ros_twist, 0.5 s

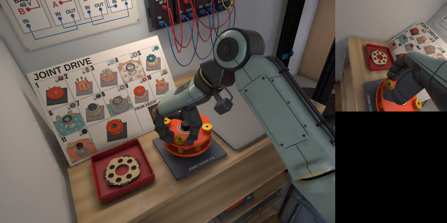R 499 92 114, 0 0 -100, 74 68 0, 36, tips 20 29 148, 30 84 150, 8 84 149, -13 48 80. Base. Camera 155 265 504, 72 -31 -62, -48 -87 -11

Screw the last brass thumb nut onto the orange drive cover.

twist: {linear: {x: 0.001, y: 0.001, z: -0.004}, angular: {x: 0.00, y: 0.00, z: 0.00}}
gripper: {position: 0.024}
thumb: {thumb_x: -0.002, thumb_y: 0.011, thumb_z: 0.000}
index: {index_x: 0.000, index_y: -0.013, index_z: 0.001}
middle: {middle_x: 0.000, middle_y: -0.015, middle_z: 0.000}
ring: {ring_x: 0.000, ring_y: 0.000, ring_z: 0.000}
cmd_vel: {linear: {x: 0.000, y: 0.000}, angular: {z: 0.000}}
